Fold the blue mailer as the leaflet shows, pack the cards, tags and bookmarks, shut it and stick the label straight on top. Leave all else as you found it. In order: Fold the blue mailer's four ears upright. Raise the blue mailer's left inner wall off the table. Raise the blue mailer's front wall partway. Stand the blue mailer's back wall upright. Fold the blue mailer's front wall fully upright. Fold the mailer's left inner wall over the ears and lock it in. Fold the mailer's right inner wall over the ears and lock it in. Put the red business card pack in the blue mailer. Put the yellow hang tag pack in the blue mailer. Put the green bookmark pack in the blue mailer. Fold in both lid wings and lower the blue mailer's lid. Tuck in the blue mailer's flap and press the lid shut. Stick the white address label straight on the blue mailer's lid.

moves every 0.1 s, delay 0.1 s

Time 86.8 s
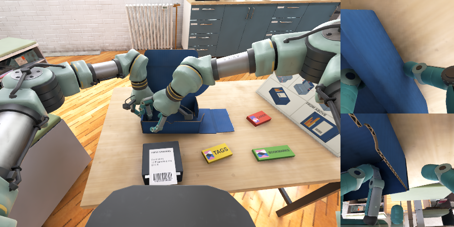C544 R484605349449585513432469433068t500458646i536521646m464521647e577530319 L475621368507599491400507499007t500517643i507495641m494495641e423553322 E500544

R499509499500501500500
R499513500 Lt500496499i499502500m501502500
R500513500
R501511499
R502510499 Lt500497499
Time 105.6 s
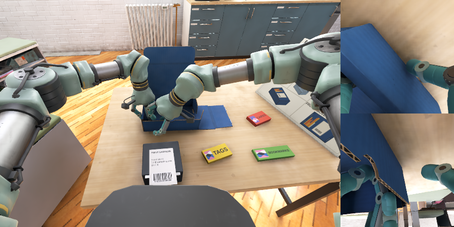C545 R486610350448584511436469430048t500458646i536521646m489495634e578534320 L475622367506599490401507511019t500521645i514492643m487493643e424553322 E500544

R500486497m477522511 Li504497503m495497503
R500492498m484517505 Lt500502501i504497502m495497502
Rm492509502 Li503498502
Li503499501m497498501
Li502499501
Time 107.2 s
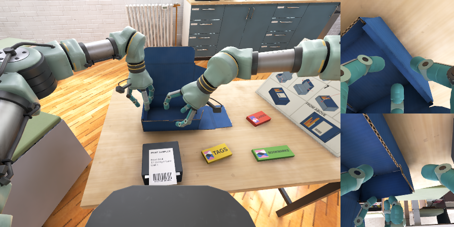C544 R508599351448585511435469430068t500458646i536521646m464521647e597531311 L473603369505600492401506509040t500528646i524486647m476486646e423542321 E500544

L487497500506489504500
L493498500504493503500
L498498499
hold
hold
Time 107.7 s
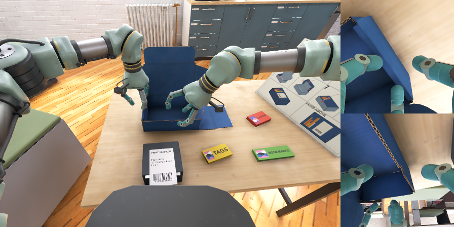C544 R508599351448585511435469430068t500458647i536521646m464521647e598531311 L469602370500600500400500495043t500530646i526485647m474485646e420540320 E500544

hold
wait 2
L500498498
L500498497
hold
L499498498
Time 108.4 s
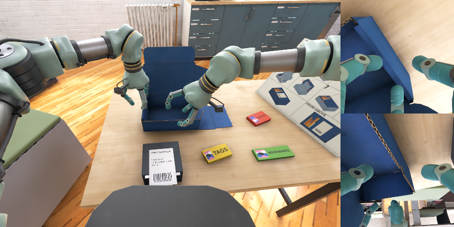C544 R508599351448585511435469430068t500458646i536521646m464521647e598531311 L469602369500600500400500496043t500530646i526485647m474485646e419540319 E500544

hold
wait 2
L500502499
L500506499
L501510498
L500513498
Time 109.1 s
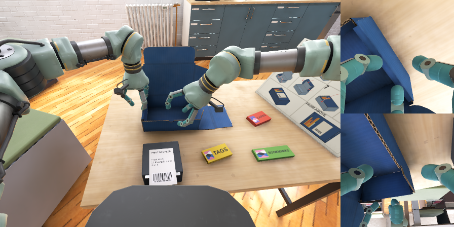C544 R508599351448585511435469430068t500458646i536521646m464521647e598531311 L469604369500600500400500495043t500530646i526485647m474485646e419541320 E500544

L500514498
L499517499m500499501
L499520499
L498521499
Li500497502
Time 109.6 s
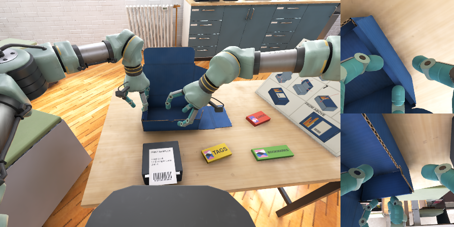C544 R508599351448585511435469430068t500458646i536521646m464521647e598531312 L470605371502600501400502496042t500530646i526487645m474487645e419542321 E500544

Li500497503m500497502
L497520499i500496504m500496503
hold
Li500495504
Li500495505m499495504
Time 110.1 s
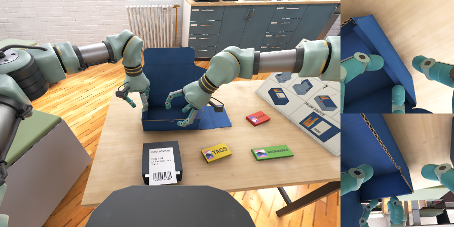C544 R508599352448585511435469430068t500458646i536521646m464521647e598531312 L470605371502600501400502495042t500530646i526487645m475487645e419543321 E500544

Li500494505
Lm498494504
Li500493504
Li500493504
R505499503497499499500t500505500i496498500m505498500 L497517498m498493503
R515497506490496499500 L497509498i500492504m497493503
R524495508484494499500t500505500i496498500m504498500 L498500498
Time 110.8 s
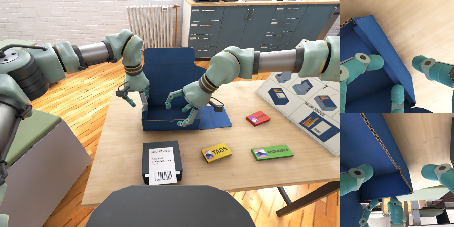C544 R509599352448585510435469430066t500459647i536521646m465520647e598531313 L470605371502600501400502495042t500530646i526487646m475486647e419543321 E500544

R529494508481492500500t500503499i496497499m504497499 L499491499
R529493507480492500500t500511497i486492496m514492496 L508486499t500502500i504493502m495494501
R529492506481492500500t500503499i496498499m504498499 L524484499m495497500
R529493504481491500500t500498501i502502501m497502501 L537491498i502502498m499502498
R531495505481491500500 L544505499i500505497m501504498
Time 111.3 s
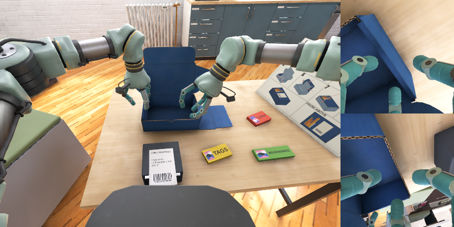C545 R520597354450585483442452435042t500470645i525514644m476514645e597535312 L472601369500600500400500495052t500531646i528478650m471479649e421539320 E500544

R532498506480491499500 L543521500i500505497m502504498
R531500506480491499500 L540533501
R524500503484493499500 L532540500
R513498501 L520545499
R504507499496498500500 L509541498
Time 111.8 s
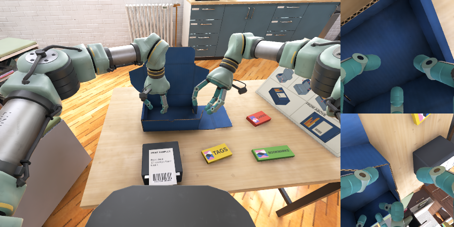C545 R534596356454575452450434444054t500465646i530518646m470518646e585539318 L491612370500600500400500496048t500532646i528484646m472484646e438548324 E500544

R499525499 L502531498
R493532502 L500520499
R486524508 L500512499
R479510511 L500507499
R475502510
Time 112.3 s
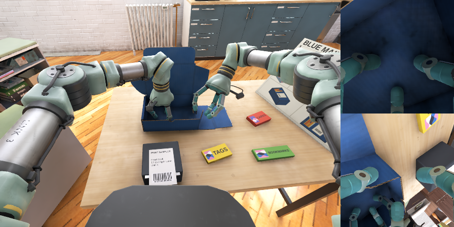C544 R533604358455574450450433445055t500465646i530518646m470518646e581546321 L492622370500600500400500495048t500532646i528484646m473484646e439553325 E500544

R473500505
R472499500 Lt500496499i494502499m505503499
R473499494 Lt500492498i489505497m510506497
R475499488t500499500 Lt500489496i486508495m514508495
R479499484 Lt500490498i490506497m510506497
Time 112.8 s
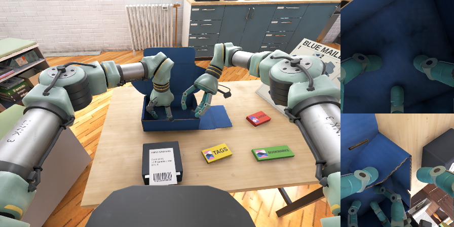C544 R522605360455574450450433445055t500465646i530518646m470518646e571548324 L492622371500600500400500495041t500531645i524486645m476486645e439554325 E500544

R484499480 Lt500504502i509495503m491495503
R493498487 Lt500508504
R506499503 Lt500510504
R518499516 Lt500509504i508495503m492495503
R527500518t500501500 Lt500509503i507496502m493496502
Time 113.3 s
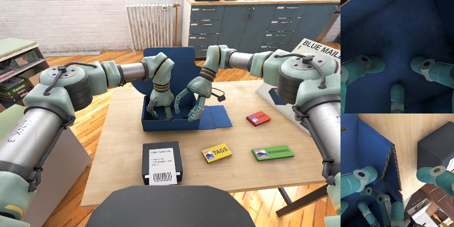C544 R518605357455574450450433445056t500463646i530518646m470518646e573547323 L492622371499600501400499495040t500529645i524486645m476486645e440554325 E500544

R532499510 Lt500509503i506496502m494496502
R534499501 Li506496502m494496502
R535499496501504498500t500491500i508504500m492505500 Lt500510503i506496503m494496503
R534499498501511496500i509504500 Lt500510503
R534499501502517495500 Lt500510502m494496502
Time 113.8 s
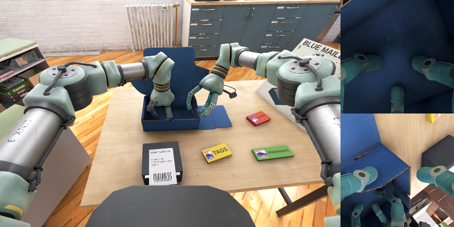C544 R530605360455574451449433446059t500462646i532519646m468519646e577547323 L493622371500600500400500495045t500530646i527485646m473485646e440554325 E500544

R534499503503520494500e540490485 Lt500510502i506496502m494496502
R533499504503521494500e538489483
R532499506503522494500m499500500
R530501508503522494500
R528502509502522495500 Lt500506501i505496502m496496501
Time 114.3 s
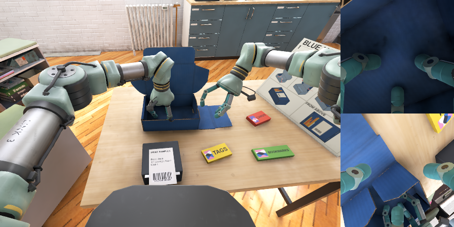C544 R545605362449580467431440460073t500455646i539522646m462522646e595543316 L493622371500600501400500495049t500534647i528484647m472484647e439553325 E500544

R526504511502522496500
R524505514502522497500
R523506516503522497500 Lt500505501
R521507516503522498500 Lt500504501
R516506513502518498500 Lt500503501m498497501
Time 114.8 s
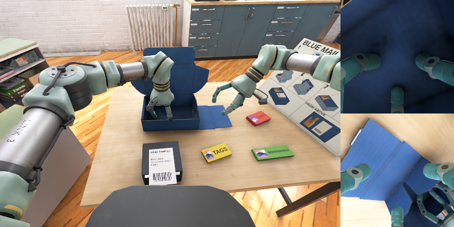C544 R556608369447584487418445483073t500455646i539522646m461522646e605542309 L492622371500600500400500495051t500535647i528484647m471483647e439554325 E500544

R509503508501511499500
Lt500502501
Li504496502m499498501
Lt500502501
Lt500501501m500499501
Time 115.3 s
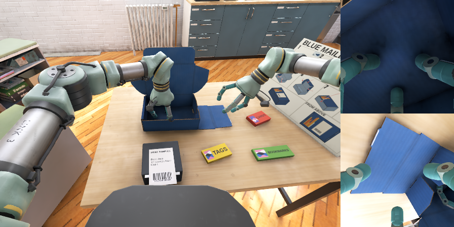C544 R561609372447585497415447496073t500455646i539522646m461522646e609543307 L492622371500600500400500495051t500534647i529483647m471482647e439554325 E500544

Li503497501
Lt500501500
Lm501500500
R498499500 Lt500501500
Lt500499500m501501500
Li502498501
R499499499
Lm502502500
Lt500498500
R499501499 Li501498501
R499511499 Lm503503500
R499521499
R497523499 Lt500497499i501499501
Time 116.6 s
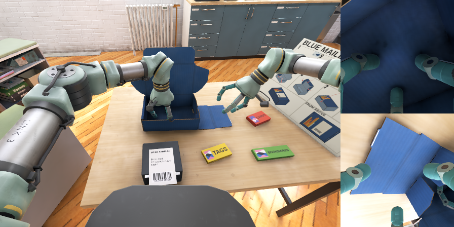C544 R560610372447585497415447496073t500455646i539522646m461522646e609544307 L492622371500600501400500495051t500534647i529483647m471483647e439554325 E500544

R495518500 Lm503503500
R492510499 Li500499501
R491503499
R492499498 Lt500501500
R493497498 Lm502501500
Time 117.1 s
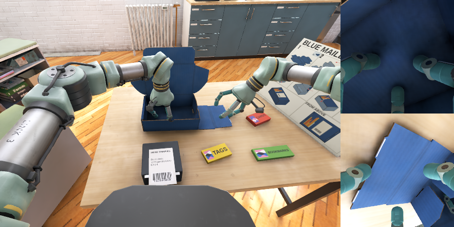C544 R559617373447585497415447496073t500455646i539522646m461522646e608548308 L492622371501600501400501496048t500531646i529484646m472485647e439554325 E500544

R494492498
R493487498 Lt500501501i499498502
R490481499t500504500 Lm503500501
R487479498t500505500 Li499497502
R480484498500500502500t500507500 Lm502499500
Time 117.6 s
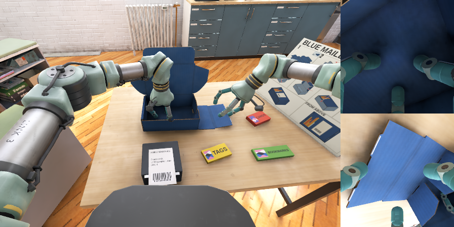C544 R557614372447585498415447496076t500451647i539522646m461522646e607545308 L492622371501600500400501496048t500531646i529485647m472485647e438554325 E500544

R475489498500500503500t500508500 Li499497501
R471487498499500506500t500510500
R468480497499499508500t500512500 Li500495501m501498500
R467471497499499510500t500513499 Lm500498500
R465465496499499511500t500514499 Lt500497500i502494502
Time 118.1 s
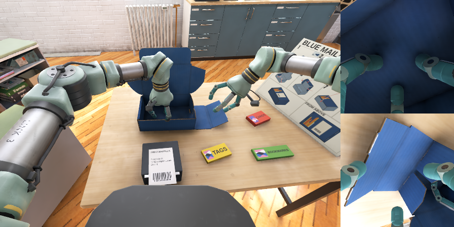C544 R549606372444583498417444496077t500451647i539522646m461522646e606542309 L492622371500600500400500495046t500534647i525486646m475485646e439554325 E500544

R462464497499500512500 L500507498i503494502m498498501
R461465497499500512500 Lt500497500i504494502
R459470497499500511500t500502500 Lt500497500m497499501
R459477497499500509500t500500501 Li505495502
R460485498t500499500 Lt500497499m496499501
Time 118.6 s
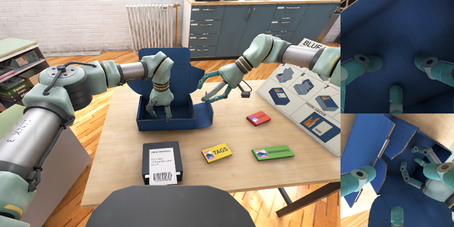C544 R535593371433574497426433497069t500462646i539522646m461522646e604540310 L492622371500600500400500495046t500533647i525485646m475484646e439553325 E500544

R467491498t500498500 Lt500496499i506494502
R489497499500500500500t500497500 Lm495499501
R513500500501500498500t500497500 Li507494502
R530503501501500496500t500497500 Li507494502m494499501
R538504501500500495500t500497500 Li508494502
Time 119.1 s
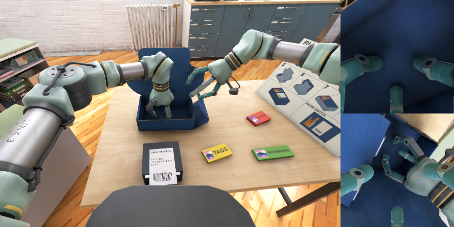C544 R526589371430572496428430497071t500458646i539522646m461522646e601539312 L492622371500600500400500495045t500531646i525485646m474484646e440554325 E500544

R544502501500500494500e509494493 Li508493502m494499502
R549499501500500493500t500498500e509490492 Lt500499500
R553496502500500492500e508490492
R552496501500500492500 Li506495502m494498502
R537497501500500494500
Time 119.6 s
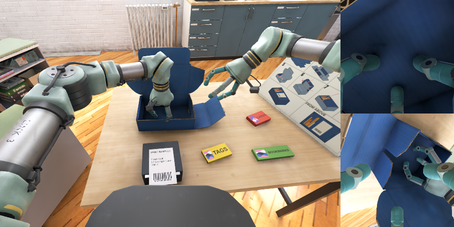C544 R547589372438578497422438497074t500454646i539522646m461522646e607535307 L492622371500600500400500495048t500531646i529483646m473484646e439554325 E500544

Rt500501500 Lt500500501i505496503
hold
hold
Li504497502
Lt500501500i503497502
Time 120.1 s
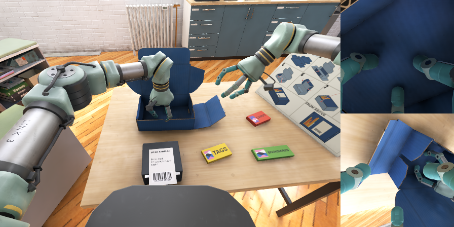C544 R555589372441581497420441497074t500455646i539522646m461522646e608535306 L492622371500600500400500495049t500531647i530482647m471484647e439554325 E500544

R496509499500500498500 L499504498i503498502
R491526500501500494500 L499498498
R486542500501500492500 L493495498i502498502m497497502
R485549499 L483495498m498497501
R488542498 L479498498i501500500m500499500
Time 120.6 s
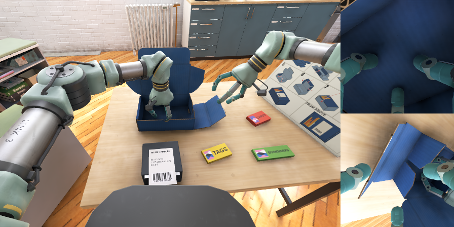C544 R552599372446584497416446496073t500455646i539522646m461522646e606536307 L491621370500600500400500496053t500532647i531481648m468482648e438553324 E500544

R493525497 L484503498i498502499m503501499
R491509498500500501500 L493507498i497503498m503502499
R483501498500500503500 L498509499m503502499
R476497498500500505500 L498509499i497504499
R475491498500500505500 L497509499i497504499m503501499
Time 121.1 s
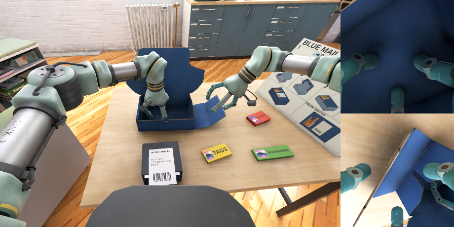C544 R547608372445584497416445496073t500455646i539522646m461522646e605542309 L487622371501600500400501495052t500532647i530482647m470483647e434553324 E500544

R475482499500500506500 L497509499i496504499
R472470499500500507500 Lm503501500
R467464498499500509500 Li497504500m503501500
R463464498499500510500 Li497503500m503502500
R460469498499500510500 Lt500502500
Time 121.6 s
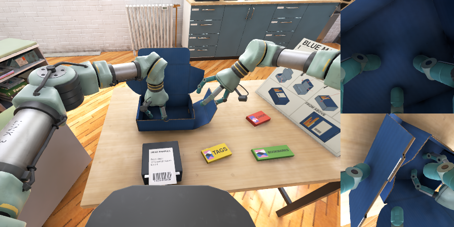C544 R535598372437578497423437497074t500454646i539522646m461522646e603541311 L487622371500600501400500495048t500531646i527484646m471483646e434553325 E500544

R459475498500500509500
R459483497500500506500 Lt500502501i499501501
R462489497500500504500t500502500 Lm503502501
R476495498500500501500
R501498500500500499500 Li500499501
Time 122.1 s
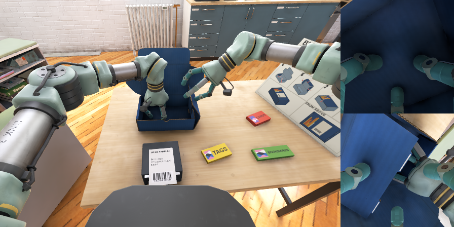C544 R518589371430571497429429497074t500454647i539522646m461522646e598540313 L487622371500600501400501495047t500532646i526486646m472484646e434553325 E500544

R522501501500500497500t500502500
R535501501500500496500
R541501501500500495500 Li500498501
R549499502500500493500 Lt500502501i501498501
R555498502500500492500
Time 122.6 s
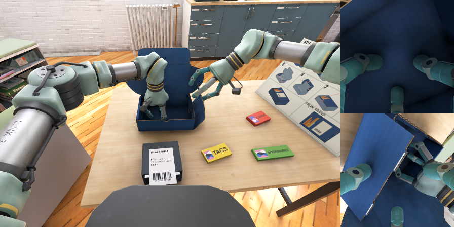C544 R529590371433574497426433497073t500456647i539522646m461522646e601539312 L487622371501600501400501495047t500532646i527486646m472484647e434553325 E500544

R559497502501500491500t500499500 Li501497501
R548498501500500492500e508491492
R529498500e503494496
R510498500e498497500 Li502496501
R502499500500500499500e498501501
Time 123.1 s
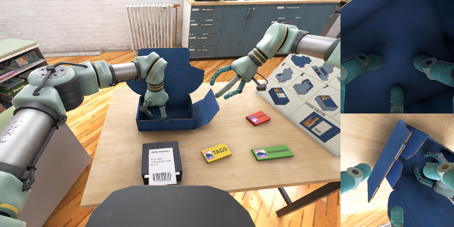C544 R549590372441581497419441497073t500455647i539522646m461522646e606535307 L487622371500600501400501495047t500532647i527486646m472484647e434553325 E500544

Re497500502 Lt500503501
Li502496501
Li502496501m502503500
R498499499
Li502495502
Lm501503500
R508507501500500501500t500503500i497499500m503498500
